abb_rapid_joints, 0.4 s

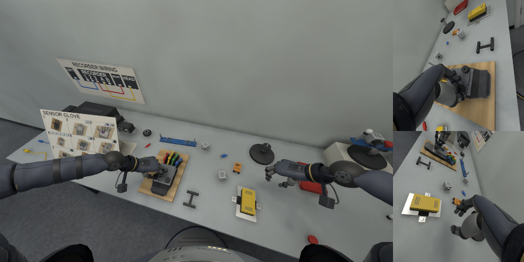R joints 60 97 -93 127 92 -28 -31, 340 -329 143, 0 0 -100, 64 77 -1, 30, tips 15 24 125, 24 70 125, 7 70 125, -10 40 66, -21 39 60. L joints 64 67 -102 116 77 -27 -23, 396 199 70, 3 0 -100, -36 93 -1, 18, tips 16 -29 124, 23 -62 126, 6 -62 126, -10 -42 56, -22 -41 51. Torso joints 799. Base. Head 0 48. Camera 129 0 689, 67 0 -74, 0 -100 0
T_ROB_R: MoveAbsJ [60.5,97.3,-93.4,127.2,91.8,-27.9,-30.5], vmax, fine, tool0;
T_ROB_R: g_MoveTo 30.2;
T_ROB_R: Set_thumb [15.3,24.4,124.5];
T_ROB_R: Set_index [24.1,69.6,125.4];
T_ROB_R: Set_middle [6.6,69.6,125.4];
T_ROB_R: Set_ring [-9.9,40.3,65.7];
T_ROB_R: Set_little [-21.2,39.0,59.8];
T_ROB_L: MoveAbsJ [64.5,66.6,-102.4,115.7,77.1,-27.0,-23.5], vmax, fine, tool0;
T_ROB_L: g_MoveTo 17.8;
T_ROB_L: Set_thumb [15.6,-29.1,124.2];
T_ROB_L: Set_index [23.3,-62.0,125.6];
T_ROB_L: Set_middle [6.1,-61.8,125.6];
T_ROB_L: Set_ring [-10.0,-42.5,56.1];
T_ROB_L: Set_little [-21.6,-41.4,51.2];
Set_torso [799.4];
Set_base [0.0,0.0,0.0];
Set_head [0.0,47.9];

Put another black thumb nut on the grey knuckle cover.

T_ROB_R: MoveAbsJ [60.5,97.4,-93.3,127.3,91.8,-28.1,-30.4], vmax, fine, tool0;
T_ROB_R: g_MoveTo 30.4;
T_ROB_R: Set_thumb [15.5,24.0,124.6];
T_ROB_R: Set_index [24.1,68.8,125.4];
T_ROB_R: Set_ring [-10.0,40.3,65.3];
T_ROB_R: Set_little [-21.5,39.7,59.0];
T_ROB_L: MoveAbsJ [68.1,60.6,-102.1,105.3,109.9,-43.5,-74.6], vmax, fine, tool0;
T_ROB_L: g_MoveTo 2.9;
T_ROB_L: Set_thumb [15.0,-41.2,120.8];
T_ROB_L: Set_index [22.8,-56.3,123.8];
T_ROB_L: Set_middle [6.0,-52.8,121.6];
T_ROB_L: Set_ring [-10.3,-41.9,56.3];
T_ROB_L: Set_little [-21.2,-41.4,51.2];
Set_torso [798.4];
